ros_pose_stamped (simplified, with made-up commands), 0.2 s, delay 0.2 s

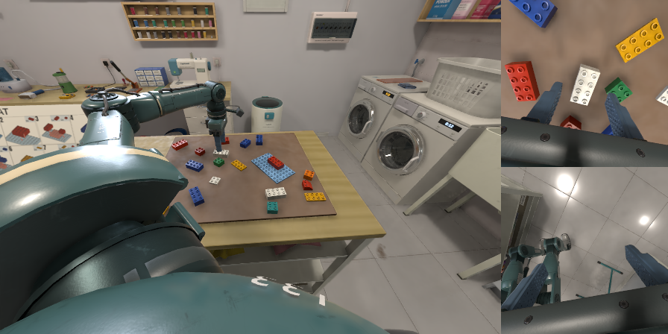R 302 -413 229, 0 0 -100, 0 -100 0, 110. L 420 564 68, -1 -1 -100, -76 -65 1, 62. Base. Head 45 41. Camera 89 59 457, 53 53 -66, 71 -71 0
right_pose: {position: {x: 0.3015, y: -0.4133, z: 0.2292}, orientation: {x: -1.000, y: 0.000, z: 0.000, w: 0.001}}
right_gripper: {position: 0.1100}
left_pose: {position: {x: 0.4202, y: 0.5641, z: 0.0679}, orientation: {x: 0.907, y: -0.420, z: -0.004, w: 0.005}}
left_gripper: {position: 0.0616}
base: {forward: 0.0000, left: 0.0000, turn_left: 0.000}
head: {pan: 0.784, tilt: 0.719}

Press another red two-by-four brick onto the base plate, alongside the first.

right_pose: {position: {x: 0.3015, y: -0.4133, z: 0.2292}, orientation: {x: -1.000, y: 0.000, z: 0.000, w: 0.000}}
left_pose: {position: {x: 0.3744, y: 0.6550, z: 0.0662}, orientation: {x: 0.835, y: -0.550, z: -0.008, w: 0.005}}
base: {forward: -0.0001, left: 0.0000, turn_left: 0.000}
